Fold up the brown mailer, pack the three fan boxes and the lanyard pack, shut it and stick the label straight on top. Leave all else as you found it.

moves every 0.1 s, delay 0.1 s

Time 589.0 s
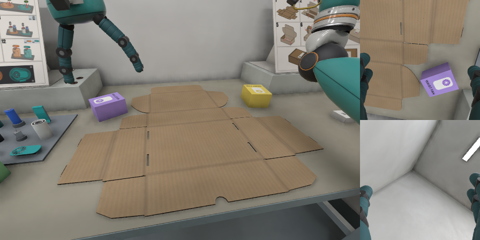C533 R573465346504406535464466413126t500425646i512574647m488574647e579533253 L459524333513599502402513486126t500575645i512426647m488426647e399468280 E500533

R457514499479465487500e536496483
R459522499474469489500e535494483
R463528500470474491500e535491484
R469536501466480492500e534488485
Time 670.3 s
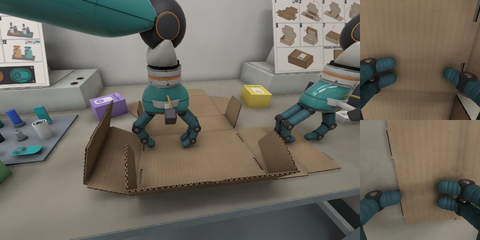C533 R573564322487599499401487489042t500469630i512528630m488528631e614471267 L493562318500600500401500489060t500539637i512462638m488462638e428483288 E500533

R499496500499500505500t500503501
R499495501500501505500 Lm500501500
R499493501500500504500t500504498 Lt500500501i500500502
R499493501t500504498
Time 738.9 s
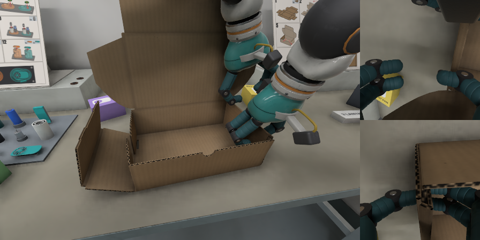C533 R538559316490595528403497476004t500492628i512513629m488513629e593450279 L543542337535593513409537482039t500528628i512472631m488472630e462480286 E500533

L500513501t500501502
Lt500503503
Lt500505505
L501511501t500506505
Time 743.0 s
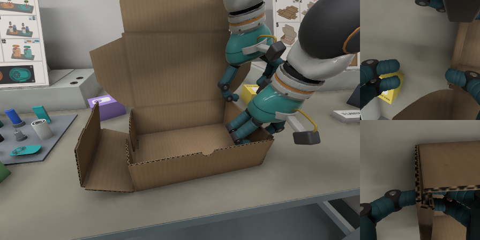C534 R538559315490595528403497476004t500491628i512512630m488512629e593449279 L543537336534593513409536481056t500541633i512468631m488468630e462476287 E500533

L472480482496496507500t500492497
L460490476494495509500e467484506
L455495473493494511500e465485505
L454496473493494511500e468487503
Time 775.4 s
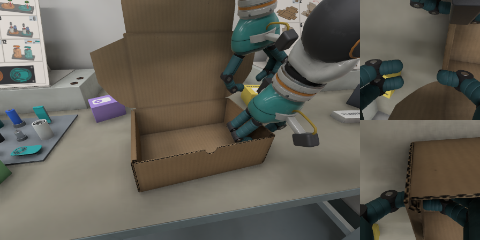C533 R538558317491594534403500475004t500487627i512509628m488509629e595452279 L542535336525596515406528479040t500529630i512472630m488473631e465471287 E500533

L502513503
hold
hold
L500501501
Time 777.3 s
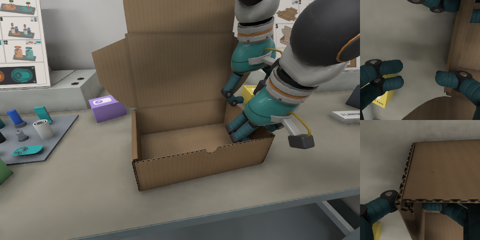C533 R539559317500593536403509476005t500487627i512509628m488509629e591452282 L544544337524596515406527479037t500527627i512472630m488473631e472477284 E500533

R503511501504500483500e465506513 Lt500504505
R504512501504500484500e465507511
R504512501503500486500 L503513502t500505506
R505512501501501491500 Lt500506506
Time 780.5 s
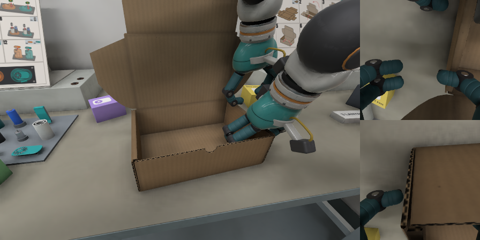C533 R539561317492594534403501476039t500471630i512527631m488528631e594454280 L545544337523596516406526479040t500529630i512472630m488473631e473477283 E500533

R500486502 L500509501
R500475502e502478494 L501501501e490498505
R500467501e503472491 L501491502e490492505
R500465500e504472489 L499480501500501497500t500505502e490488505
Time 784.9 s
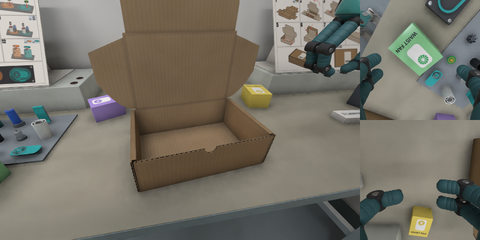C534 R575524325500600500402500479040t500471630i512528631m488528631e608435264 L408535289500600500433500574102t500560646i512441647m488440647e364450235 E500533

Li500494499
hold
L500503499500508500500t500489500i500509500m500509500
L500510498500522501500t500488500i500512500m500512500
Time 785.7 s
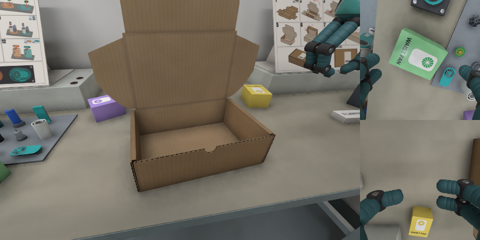C534 R575524325500600500402500479040t500471630i512528631m488528631e608435264 L409540288500600500468500595108t500563646i512438647m488438647e364452236 E500533

L501520498500524501500t500500499m500501499
L501521499500512501500t500501499i500500499m500499499
L500522499500504500500t500484501i500511501m500510501
L499522500t500496500i500503500m500502500e503506509
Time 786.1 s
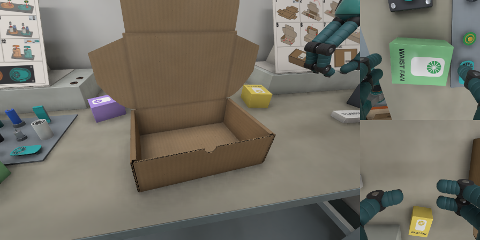C534 R575524325500600500402500479040t500471630i512528631m488528631e608435264 L409548287499600500502500600103t500561646i512441647m488440647e365456239 E500533

L500516500t500504499i500497499m500498499e502504506
L501507500t500511499i500493499
Lt500506499
hold
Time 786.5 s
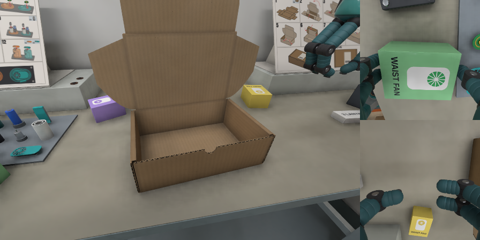C534 R575524325500600500402500479040t500471630i512528631m488528631e607435264 L409555287500600500503500600100t500559646i512442647m488442647e365459241 E500533

hold
Lt500492500i500509500m500508500
Lt500493500i500511500m500512500
Lt500490500i500510500m500510500
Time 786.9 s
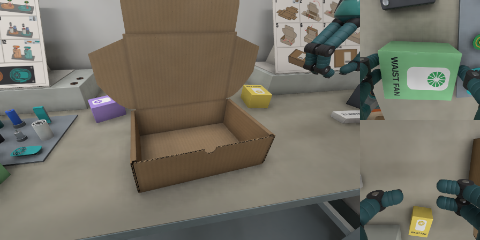C534 R575525325500600500402500479040t500471630i512528631m488528631e607435264 L409555287500600500503500600096t500557645i512445647m488444647e365459241 E500533

Lt500497500i500501500m500501500
Lt500491501i500505501m500504501
Lt500484500i500511500m500510500
Lt500482500i500512500m500512500
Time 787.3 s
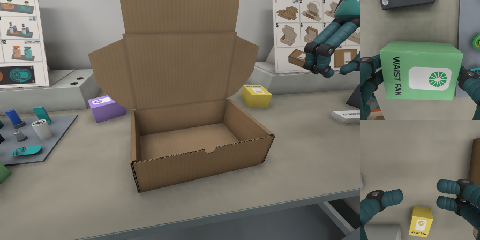C534 R575525325500600500402500479040t500471630i512528631m488528631e607435264 L409555287500600500503500600084t500552646i512450647m488450647e365459241 E500533

Lt500481498i500515499m500514499
Lt500481498i500515499m500515499
hold
L500493500t500482499
L500480500t500484500i500513500m500512500
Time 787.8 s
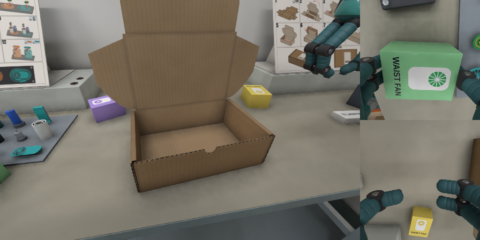C534 R575525325500600500402500479040t500471630i512528631m488528631e607435264 L409555287500600500503500600082t500550645i512451647m488451647e365459241 E500533

L501464501t500486500i500511500m500510500
L503450501t500488500i500509500m500509500
R500500500 L516451504500499500500t500489500m500508500
L536463511500497500500i500508500m500507500
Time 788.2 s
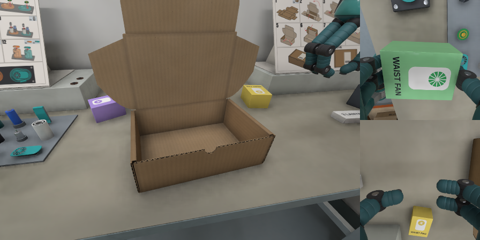C534 R575525325500600500402500479040t500471630i512528631m488528631e608435264 L410539288499600500502500600082t500551645i512451647m488451647e365453237 E500533

L554479517499496500500t500490500
L563491521499495500500e526507555
L567498521500494499500e536508559
L567500520500495500500
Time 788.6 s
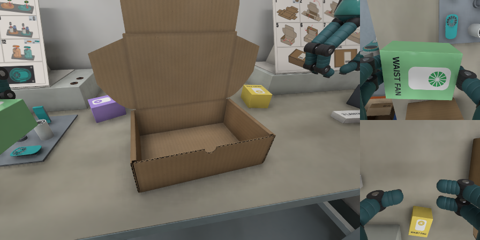C534 R575525325500600500402500479040t500471630i512528631m488528631e607435264 L433531295499600499496501600083t500551645i512451647m488451647e372453252 E500533

L567499520501495500500
L567500520501495499500t500488500i500509500m500509500
L566500520500495499500e554507541
L566500520500495500500e558505536
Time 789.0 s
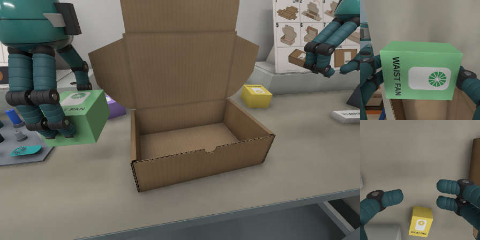C534 R575524325500600500402500479040t500471630i512528631m488528631e608435264 L462531303500600500488500599083t500551646i512451647m488451647e392458274 E500533

L566500520501495500500e561505530
L566501520501495499500e562506524
L566503520500495499500e564508519
L565507519500495499500e566510513
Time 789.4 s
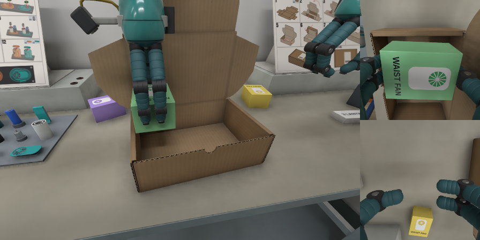C534 R575524325500600500402500479040t500471630i512528631m488528631e607435264 L487531311499600500481500598083t500551646i512451647m488451647e418460287 E500533

L551507515501496500500
L524503508
L504501502501499499500
hold
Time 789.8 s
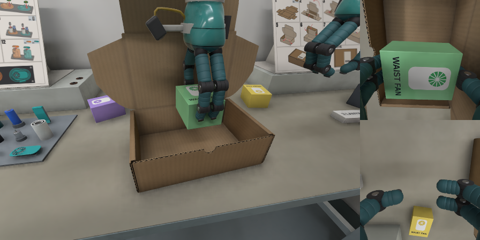C534 R575524325500600500402500479040t500471630i512528631m488528631e607435264 L508534317499600500476500597083t500551646i512451647m488451647e440463291 E500533

hold
hold
L499513499
L497525498
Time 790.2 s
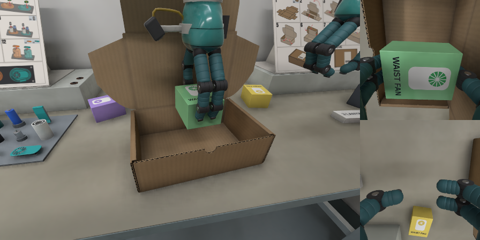C534 R575524325500600500402500479040t500471630i512528631m488528631e607435264 L507534317500600500475500597083t500551646i512451647m488451647e439463291 E500533

L496533498
L498532500
L500529500
L500524500
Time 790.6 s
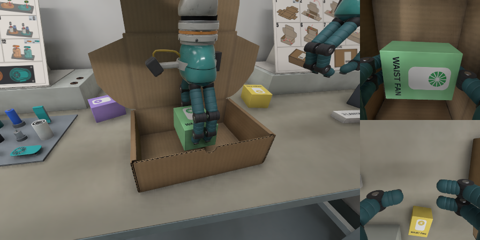C534 R575524325500600500402500479040t500471630i512528631m488528631e608435264 L506548316500600500475500597083t500551646i512451647m488451647e439471290 E500533

L500519500
L500515500
L500508500
hold
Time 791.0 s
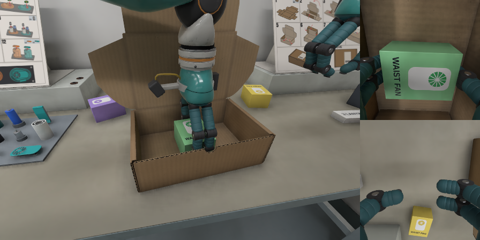C534 R575524325500600500402500479040t500471630i512528631m488528631e608435264 L507555316500600500475500597083t500550645i512451647m488451647e440476290 E500533

hold
Lt500488500i500510500
Lt500491500i500508500m500507500
Lt500497500i500503500m500502500
Lt500501500i500499500m500499500
Lt500502500i500498500m500498500
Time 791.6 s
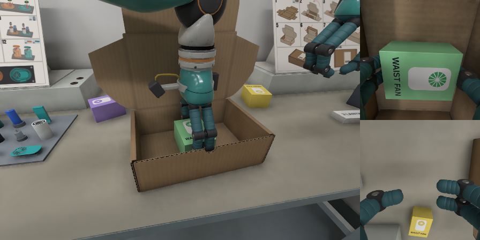C533 R575525325500600500402500479040t500471630i512528631m488528631e607435265 L507555316500600500475500597083t500551645i512450647m488450647e440476290 E500533

Lt500503500i500497500m500497500
L500501500t500504500i500496500m500496500
Lt500509500i500491500m500492500
Lt500507500i500493500
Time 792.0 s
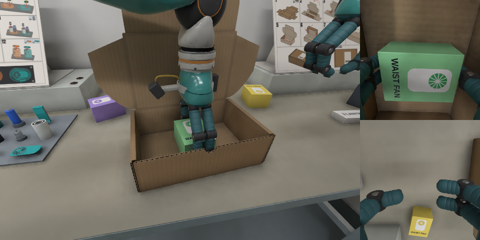C534 R575524325500600500402500479040t500471630i512528631m488528631e608435264 L506556316500600500475500597090t500554645i512447647m488447647e440477290 E500533

Lm500495500
hold
hold
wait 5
L500498500
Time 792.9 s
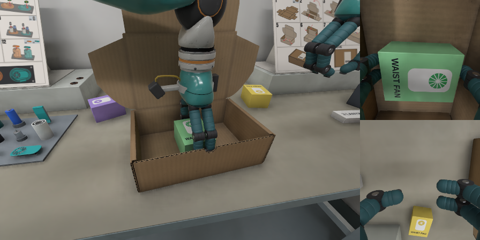C534 R575524325500600500402500479040t500471630i512528631m488528631e608435264 L506556316500600500475500597103t500561645i512441647m488441647e440477290 E500533

L500486500e499488501
L500471500
L498456499500499500500
L492450497500497500500
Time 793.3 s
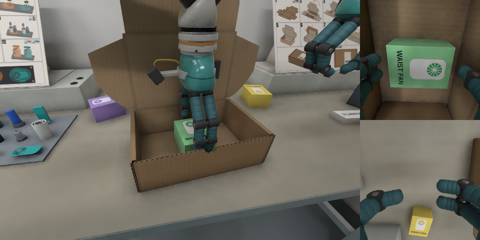C534 R575524325500600500402500479040t500471630i512528631m488528631e607435264 L506547316500600500475500597103t500561645i512441647m488441647e439472290 E500533

L473458493500489500500
L453474487500481500500e451478493
L440489483499475500500e441484488
L435496482499473500500
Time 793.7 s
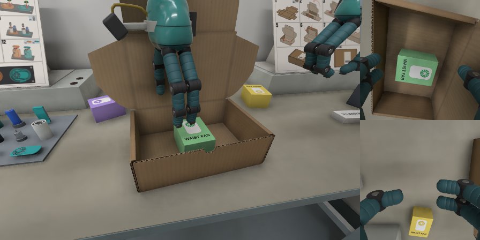C534 R575525325500600500402500479040t500471630i512528631m488528631e607435264 L495533313500600501461499592103t500561645i512441647m488440647e426462289 E500533

L434500481499473500500
L434500481500473500500
L433501481499472500500e444491464
L434501483499472500500
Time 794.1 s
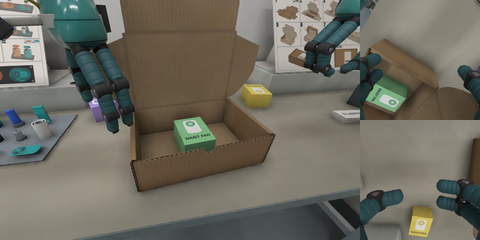C534 R575524325500600500402500479040t500471630i512528631m488528631e608435264 L464531304500600501424500565103t500561645i512441647m488440647e399458279 E500533

L436500496499470500500
L441500513499468501500
L456500537500468501500
L471500556500470500500
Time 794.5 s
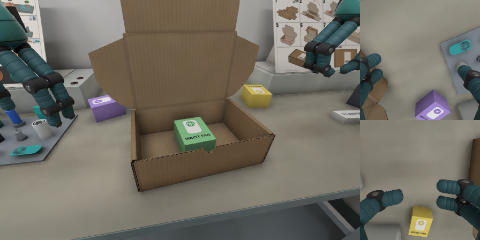C533 R575524325500600500402500479040t500471630i512528631m488528631e608435265 L438531306500600500403500525103t500561645i512441647m488441647e380455264 E500533

L481500564500472500500e521506523
L486501566500472500500e529507529
L499503565501472501500e539511534
L512507560501471501500e549515537
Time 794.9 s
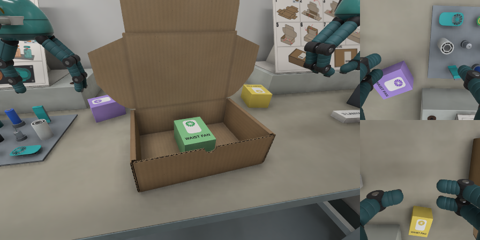C534 R575524325500600500402500479040t500471630i512528631m488528631e608435264 L430532333501600499402500482103t500561645i512441647m488441647e387458271 E500533

L529511554501472501500e559516536
L541514545501474500500
L534511528501483501500
L516504511
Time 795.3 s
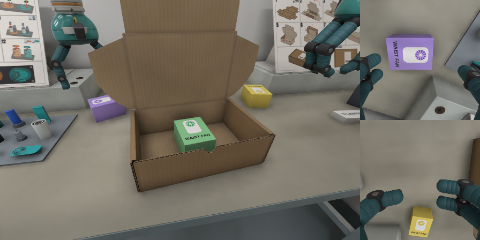C534 R575524325500600500402500479040t500471630i512528631m488528631e607435264 L442537354500600499416500445103t500561645i512441647m488440647e411465285 E500533

hold
hold
L499516500
L499530500500501500500
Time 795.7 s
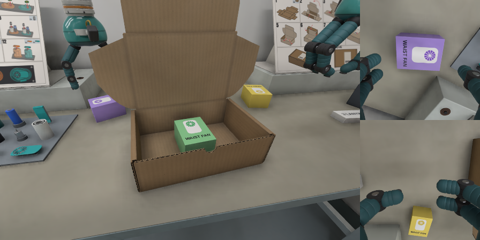C533 R575524325500600500402500479040t500471630i512528631m488528631e608435265 L444537355499600500418499443103t500561645i512441647m488440647e417467287 E500533

L499533499
L499527500
L499526500
L500524500
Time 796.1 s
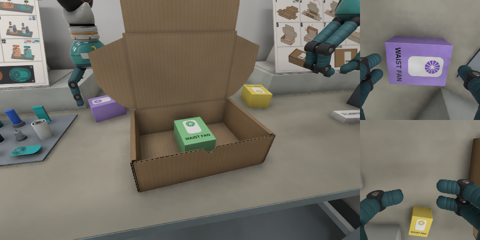C534 R575524325500600500402500479040t500471630i512528631m488528631e608435264 L443551355499600500417499444103t500561645i512441647m488440647e418474287 E500533

L500515500
hold
hold
hold
hold
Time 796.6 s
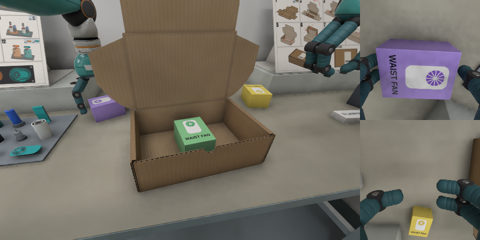C533 R575524325500600500402500479040t500471630i512528631m488528631e608435264 L443556355499600500417499444103t500561645i512441647m488440647e420478287 E500533

hold
Lt500490500i500508500m500508500
Lt500496500i500502500m500501500
Lt500491501i500506501m500505501
Lt500497500i500505500m500505500
Lt500494500i500504500m500504500
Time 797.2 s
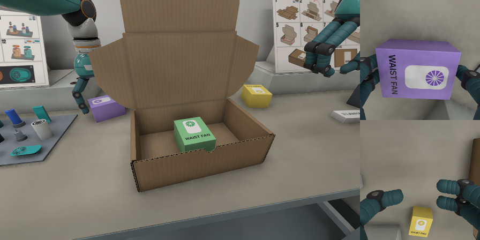C534 R575524325500600500402500479040t500471630i512528631m488528631e608435264 L443556355499600500417499444094t500555646i512444647m488444647e420478287 E500533

Lt500500499i500499500m500503500
Lt500499500i500497500m500504500
Lt500505500m500499500
Lt500496501i500506500m500504500
Lt500488500i500513500m500510500
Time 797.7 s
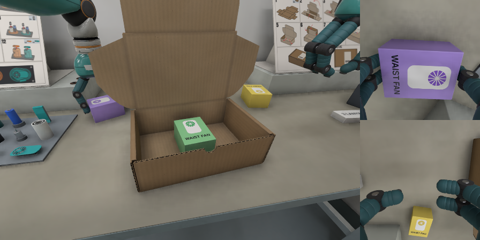C534 R575524325500600500402500479040t500471630i512528631m488528631e608435264 L443556355499600500417499444090t500553646i512445647m488448647e420478287 E500533

Lt500480499i500517500m500515500
Lt500483499
Lt500482499i500515500m500515500
hold
Lm500515499
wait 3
L500493500t500484499i500512500m500513500
L500481500m500512500e495486500
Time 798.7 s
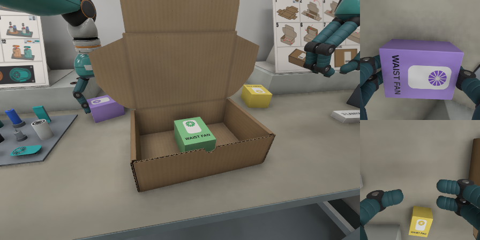C534 R575524325500600500402500479040t500471630i512528631m488528631e608435264 L443556355499600500417499444082t500550646i512451647m488451647e420478287 E500533

L500466500500501500500t500485499i500511500e491477499
L500453499e489472498
L490451491500506500500e477471492
L475460478500515500500e459473483
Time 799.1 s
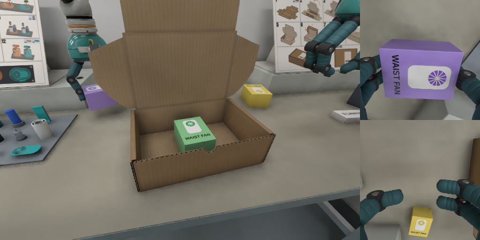C534 R575524325500600500402500479040t500471630i512528631m488528631e608435264 L443543355499600500417499445082t500550646i512451647m488451647e416469287 E500533

L467476464500524499500e446478473
L470492451499530500500e445485468
L483498443499532500500e451488466
L500500438499533500500e461490468
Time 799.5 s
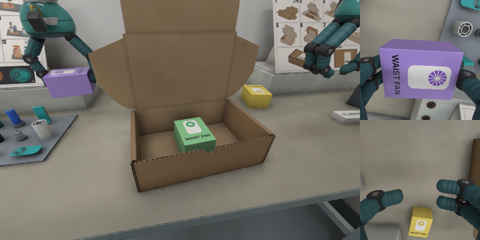C534 R575525325500600500402500479040t500471630i512528631m488528631e608435265 L432531341499600501403500474082t500550646i512451647m488451647e395460277 E500533

L512500436499532500500e471491472
L517500436499532500500e477492476
L525501442499533500500e488495486
L539502456499536500500e504499504
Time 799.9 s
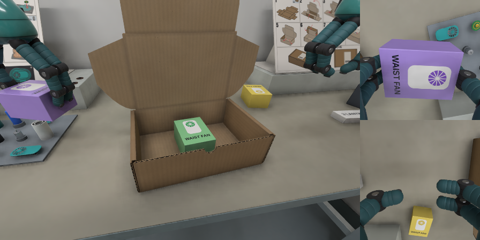C534 R575524325500600500402500479040t500471630i512528631m488528631e608435264 L433531317499600501401499515082t500550646i512451647m488451647e381455264 E500533

L552499476499537500500
L561501498498535500500
L565500513499533500500
L565501518499531500500
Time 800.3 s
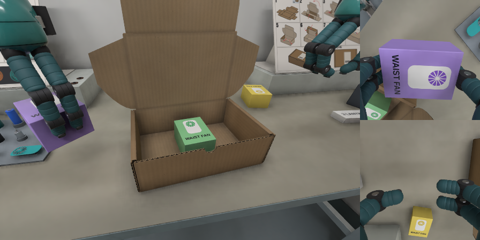C533 R575524325500600500402500479040t500471630i512528631m488528631e608435265 L454531302499600500427499568082t500550646i512451647m488451647e389457272 E500533

L564503519500530500500e558507533
L564506518500530499500e559508527
L552506515500525499500e549508519
L527504508500513500500
